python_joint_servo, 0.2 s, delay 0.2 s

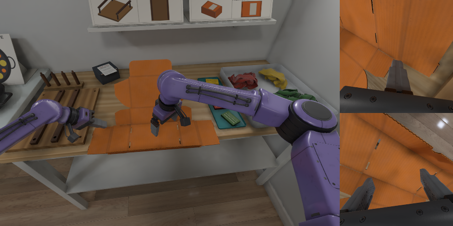R joints 92 28 92 93 -62 -100 57, 534 -38 926, 14 11 -98, -64 77 0, 94. L joints 78 58 95 87 -53 -61 33, 612 221 870, 30 -58 -76, 13 81 -57, 0. Torso joints 686. Base. Head -7 46. Camera 130 -9 1404, 69 -9 -72, -12 -99 0
right.servo_j([1.613, 0.483, 1.601, 1.628, -1.073, -1.751, 0.991])
right.gripper.move(0.094)
left.servo_j([1.354, 1.015, 1.659, 1.520, -0.921, -1.059, 0.572])
left.gripper.move(0.000)
torso.move(0.686)
base.move(0.000, 0.000, 0.000)
head.move(-0.122, 0.798)

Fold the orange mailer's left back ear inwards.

right.servo_j([1.571, 0.513, 1.660, 1.684, -1.026, -1.789, 0.692])
left.servo_j([1.334, 0.628, 1.709, 0.934, -0.819, -1.161, 0.378])
head.move(-0.124, 0.798)
